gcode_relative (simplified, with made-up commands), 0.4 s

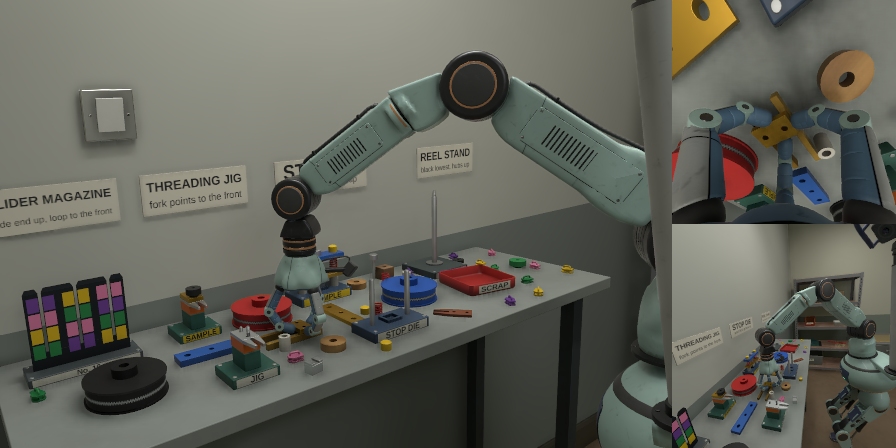R 505 273 11, 0 0 -100, -32 95 0, 26, tips 0 -23 132, 15 8 132, -19 13 132. Base. Camera -243 922 414, 70 -69 -20, -71 -70 -4

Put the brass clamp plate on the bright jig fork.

G91 G1 X-0.2 Y0.3 Z7.1 A0.0 B0.0 C0.0 S10.6
M100 (thumb) 0.0 -1.5 0.1
M100 (index) 3.1 2.8 3.2
M100 (middle) -2.9 0.6 1.7
